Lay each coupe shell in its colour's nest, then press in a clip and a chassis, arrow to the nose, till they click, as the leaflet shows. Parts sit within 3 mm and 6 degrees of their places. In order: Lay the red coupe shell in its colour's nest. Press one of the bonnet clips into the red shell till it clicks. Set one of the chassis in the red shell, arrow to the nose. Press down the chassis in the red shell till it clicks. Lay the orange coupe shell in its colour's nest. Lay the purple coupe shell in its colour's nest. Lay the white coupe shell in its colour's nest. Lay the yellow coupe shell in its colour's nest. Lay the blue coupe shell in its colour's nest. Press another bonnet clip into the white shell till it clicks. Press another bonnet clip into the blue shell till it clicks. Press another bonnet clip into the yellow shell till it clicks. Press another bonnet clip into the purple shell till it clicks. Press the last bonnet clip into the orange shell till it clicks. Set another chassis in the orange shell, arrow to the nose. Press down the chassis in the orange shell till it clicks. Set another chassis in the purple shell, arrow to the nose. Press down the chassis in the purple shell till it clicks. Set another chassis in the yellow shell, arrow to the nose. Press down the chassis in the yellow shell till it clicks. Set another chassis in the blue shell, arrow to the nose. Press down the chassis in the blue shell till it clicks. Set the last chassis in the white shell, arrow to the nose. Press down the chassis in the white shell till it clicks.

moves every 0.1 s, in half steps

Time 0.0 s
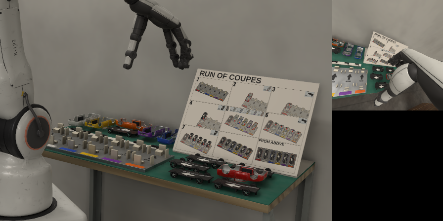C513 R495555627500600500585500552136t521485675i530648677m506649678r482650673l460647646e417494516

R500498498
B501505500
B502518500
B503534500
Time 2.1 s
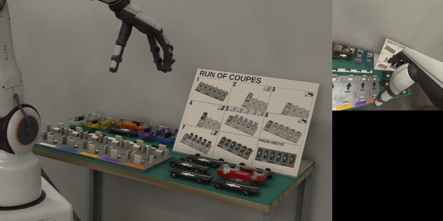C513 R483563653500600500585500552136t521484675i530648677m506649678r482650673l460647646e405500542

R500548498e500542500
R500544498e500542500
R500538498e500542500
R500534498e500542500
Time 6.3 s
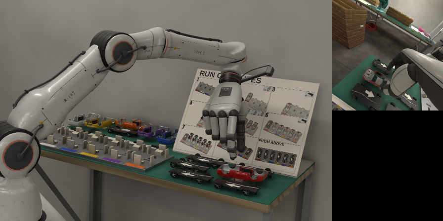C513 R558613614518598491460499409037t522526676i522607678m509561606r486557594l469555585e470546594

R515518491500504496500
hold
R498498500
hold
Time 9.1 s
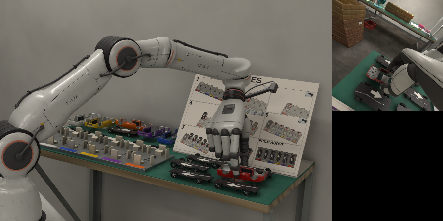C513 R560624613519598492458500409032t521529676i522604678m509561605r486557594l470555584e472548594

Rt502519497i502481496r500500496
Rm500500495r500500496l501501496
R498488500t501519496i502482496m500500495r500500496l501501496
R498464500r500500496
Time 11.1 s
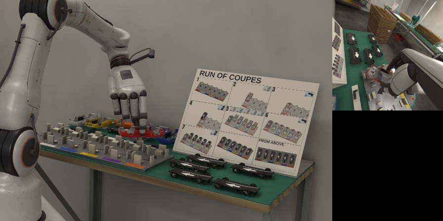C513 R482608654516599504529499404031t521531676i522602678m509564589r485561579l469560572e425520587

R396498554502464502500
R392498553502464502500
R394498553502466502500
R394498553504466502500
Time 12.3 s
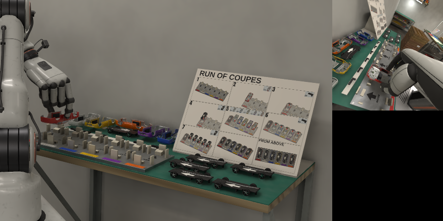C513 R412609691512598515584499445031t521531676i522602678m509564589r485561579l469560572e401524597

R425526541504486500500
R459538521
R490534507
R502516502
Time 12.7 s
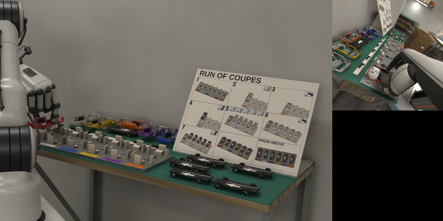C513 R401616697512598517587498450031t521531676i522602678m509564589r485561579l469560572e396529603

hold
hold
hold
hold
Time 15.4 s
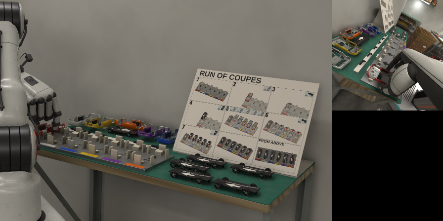C513 R402622697511598518587499451037t522527676i521606678m509564590r485561580l468560573e396529604

R502464498t499499500i500501500m500497511r501495507l501497508
R500460498m500499510r500498508l501499504
R500478498m500500507r500500505l500500502
Rr500501505l500500502
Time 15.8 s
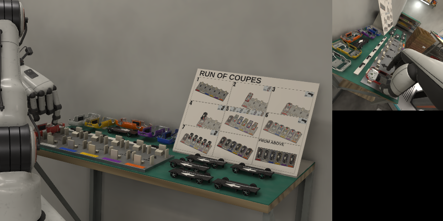C513 R402616697510598518587500451037t521526676i521607678m509562603r486557589l469557579e397528602

Rm500500503r500500503
Rr500500503l501500502
R506494504t500506500i500495500r500500502l501499504
R517488515t500512500i500489500
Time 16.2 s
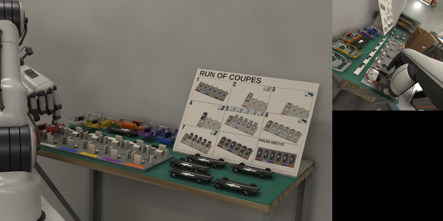C513 R402616697511598518587499451035t521527676i521606678m509562605r486558593l469556582e397529603

R532486534502504500500t500512500i500488500
R549492553504508498500t500511500i500488500
R560500562506512496500t500510500i501488500
R560508562508512497500t500509500i500493500
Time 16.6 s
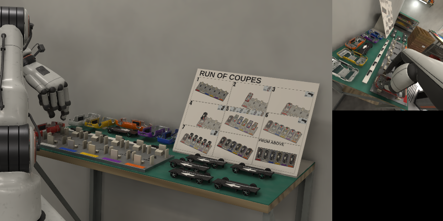C513 R412614708513597519584499446012t521542677i522590678m509562605r486557594l469556585e399534611

R547516547506508498500t500503500i500494500
R528524528504504498500t500503500
R511520511t500502499i500496499l501500500
R502508502t501509498i502491497m500500497r500500497l501500497
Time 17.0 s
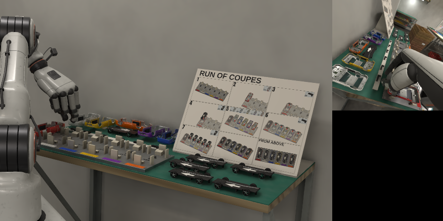C513 R419619715515597520582500442004t522548676i522584678m509562605r486557594l470556585e400540617

R500498498t500501500i500498500m499500500r500499500l501500500
R500498498t500505499i501495499m500500498r500500499l500500499
Rt500509497i501490497m500500496r500500496l500501497
Rt499498501i499504501m500500501r500500501l500500501
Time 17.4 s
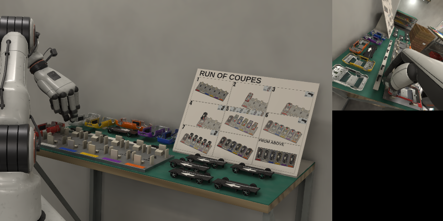C513 R419619715515597521582500443000t522555675i524576676m509562602r486557591l470556582e400539617

hold
Rl500500502
R498498496l500500501
hold
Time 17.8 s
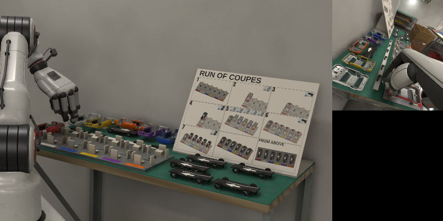C513 R419619715515597521582500443002t521550677i522583678m509562605r486557594l469556584e400539617

R500498498
hold
R502500500
R511510513
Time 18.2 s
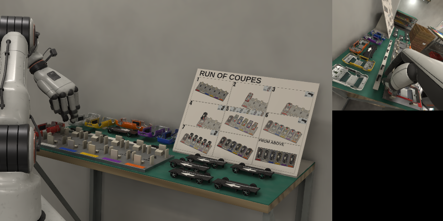C513 R419619715515597521582500443002t521549677i522583678m509562605r486557594l469556585e400539617

R520520525
R518524525
R513522517
R507518508502502500500
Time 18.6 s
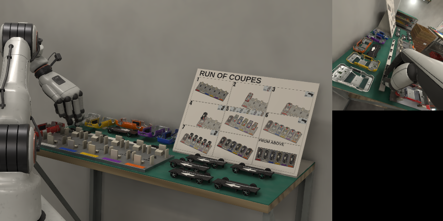C513 R422624720515597521582500443002t521549677i522583678m509562605r486557594l469556585e401544622

R502512502
R500506498
hold
hold
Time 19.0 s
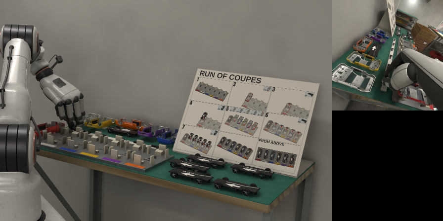C513 R423626721515597521581500442002t521549677i522583678m509562605r486557594l469556585e401545622

hold
Rt501499500i500502500
hold
R500498498
R500496498
Ri499502501
Ri500501500
hold
Ri500499500
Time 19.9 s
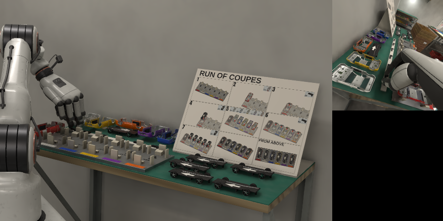C513 R422626721515597521581500442003t522549677i523584678m509562605r486557594l469556585e401545622

Rt500505500i500496500
hold
Rt499505500i500495500
Rt499504500i500496500
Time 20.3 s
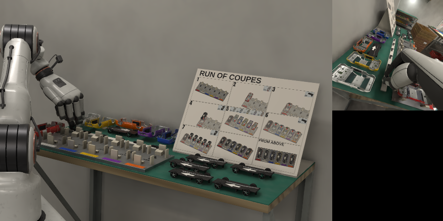C513 R422626721515597521581500442000t521553677i523580678m509562605r486557594l469556585e401545622

Rt500504500i501495500
Rt500503499i500497499
Rt501506497i501494497m500500497r500501497l501500497
Rt501509496i502491496m500500495r500500496l501501496
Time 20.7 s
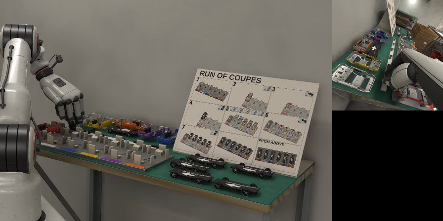C513 R422626721515597521581500442000t521553677i523580678m509562603r486557592l470556583e401545622

Rr500500496
Rt501510497m500500495r500500496l501501496
R500488498i501491497m500500496r500500496
R498468496m500500496r500500496l501501497
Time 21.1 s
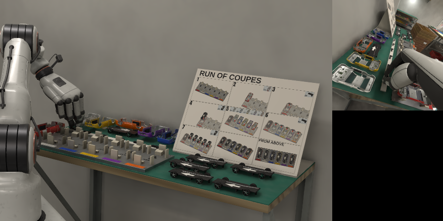C513 R422625721515597521581500442000t521553676i523579678m509562598r486557587l470557579e401545622

R487450483m500500496r500501496l500501497
R464442462m500500496r500501496l500501497
R445454444m500500496r499501496l500501497
R436478436500502498500m500500496r499501497l500501497
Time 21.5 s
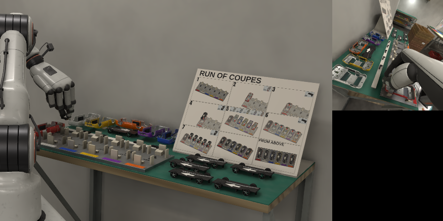C513 R414614713515596522581501442000t521553676i523579678m509562593r486558582l470559574e399538615

R442498440
R459506455m500501497r500502498l500501498
R478506475
R491504489
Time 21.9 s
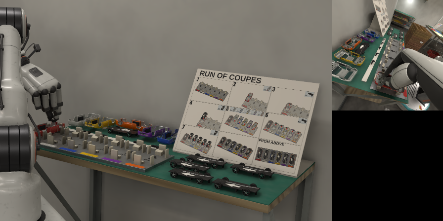C513 R406615705516596522581500441000t521553676i523579678m509563589r486560580l469560572e396533609

Rm500501499r499502499
hold
hold
R504508498
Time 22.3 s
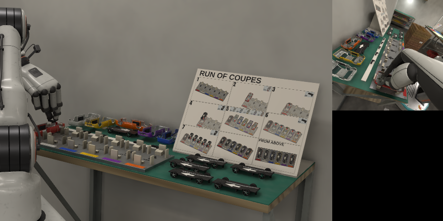C513 R406615705516596522581500441000t521553676i523579678m509564589r485561579l469560572e396533609

R506518500502502502500
R506522502
R506518500
R502514498
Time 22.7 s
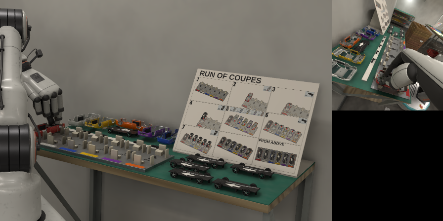C513 R407620705515596522580501441000t521553676i523579678m509564589r485561579l469560572e397534610

R500510498500500500500
hold
hold
hold
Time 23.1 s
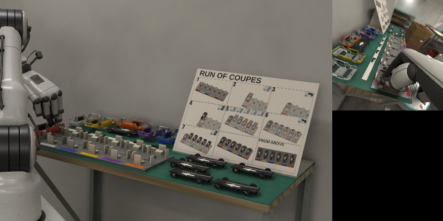C513 R407621705515596522580501440000t521553676i523579678m509564589r485561579l469560572e396534611

R502502498
R502508498498500502500
R502510500490500507500
R502512502479500513500
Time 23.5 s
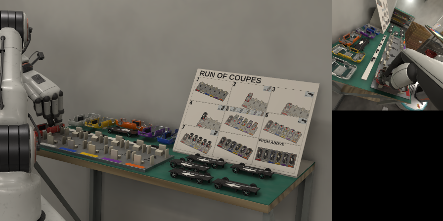C513 R407622705512598517580500441000t521553676i523579678m509564589r485561579l469560572e397536612

R504516504475500514500
R504520504477500515500
R502522500485500509500
R500520498
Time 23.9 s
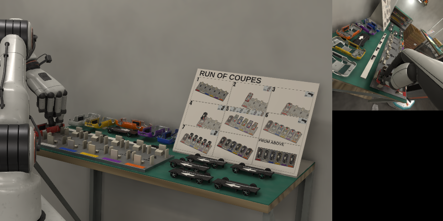C513 R408622706505600504580499441000t522553676i523580678m509564589r485561579l469560572e398542619

R500510498
R500500498
R500498498
hold
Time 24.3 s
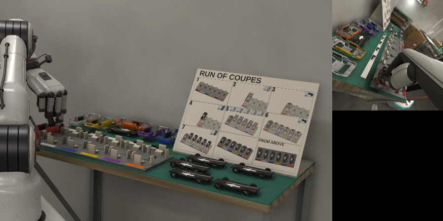C513 R407622706505600504580498441000t522553676i523580678m509564589r485561579l469560572e398542619

hold
Rt501509497i501492497m500499501r500500501l501499501
Rt500505499i500496499m500497505r500499502l502497504
R502498502t500500499i499500500m500499509r500498507l501498507
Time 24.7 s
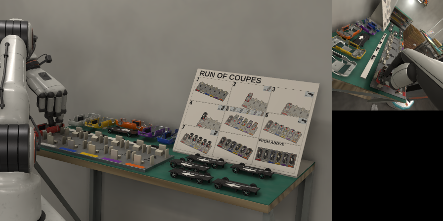C513 R407622706505600504580498441000t521553676i523580678m509562592r486560582l470558574e398542619

R506496506t500498500i499502500m500499509r500497508l501498507
R507496508m500500506
R506492506m500500503r500500503l500499502
R504480504500500500500m500500503r500500503l500500502
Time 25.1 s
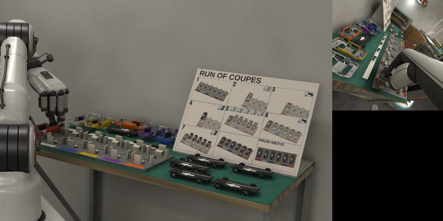C513 R408620708504600503580498441000t521552676i523582678m509562600r486558589l469556581e398544621

R504462502m500500503r500500503l500500502
R504464502m500500503r500500503l500500502
R502480500m500500503r500500503l501500502
Rr500499502
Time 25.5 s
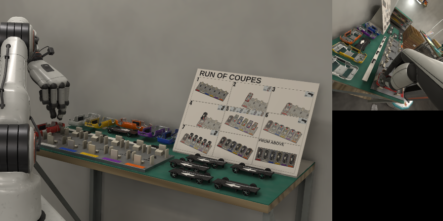C513 R409615708504600503580498441000t521551676i522582678m509562604r486558593l470556583e399544621

Rl501499501
Rl500499501
R512496493t500494500i499506500
R533492482500498500500t500488500i499511500
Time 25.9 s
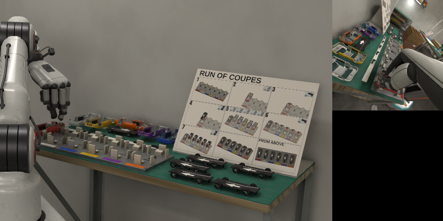C513 R411615708505600503581498441004t521548676i522585678m509562605r486557594l469555584e399543620

R562490468500492500500t500484500i499516500
R591492454498482500500t500484500i499517500
R608494447498472500500t500489500m499500501
R614496443498464500500
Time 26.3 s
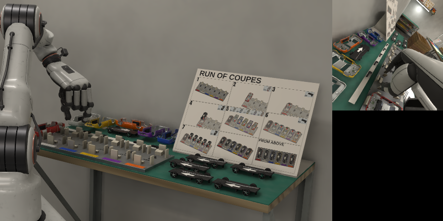C513 R431614698503600503589498455031t521530676i521603678m509562605r486557594l469555584e406531608

R614496441498460498500
R614496441498456498500
R614496443498452498500
R614496443498452498500
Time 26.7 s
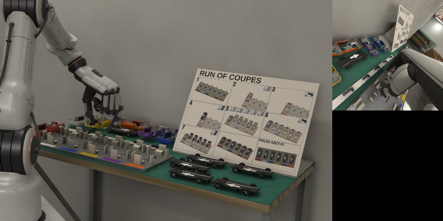C513 R453614688502600503599498483032t521529676i521604678m508562606r486557594l469555584e414519588

R614496443498450498500
R614498443498448496500
R614498443500446496500
R614496441500446498500
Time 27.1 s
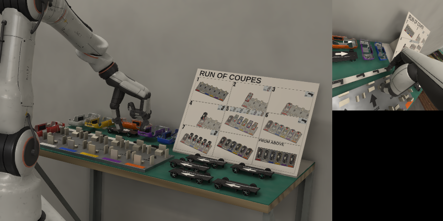C513 R481614674501600501596499529032t521529676i521604678m508562606r486557594l469555584e417514569

R604494446500452498500
R587496455500462496500
R577496461500466496500
R572496464502470498500
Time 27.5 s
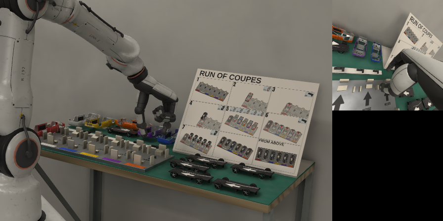C513 R499614665500600501583499555032t521529676i521604678m508562606r486557594l469555584e418513563

R568496468502474498500
R564496468500476498500
R562496468500476498500
R564498468502476498500
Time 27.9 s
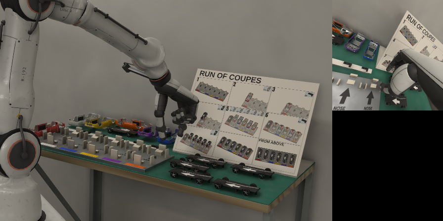C513 R513614659501600501571499570032t521529676i521604678m508562606r486557594l469555584e422513564

R568498468502476498500
R566498466500478500500
R570500464500478500500
R581512459500476498500
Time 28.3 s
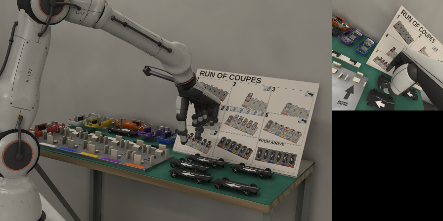C513 R528614652500600501558499582032t521529676i521604678m508562606r486557594l469555584e430515567

R583526457500476498500
R554540471500484500500
R523542487
R504526496
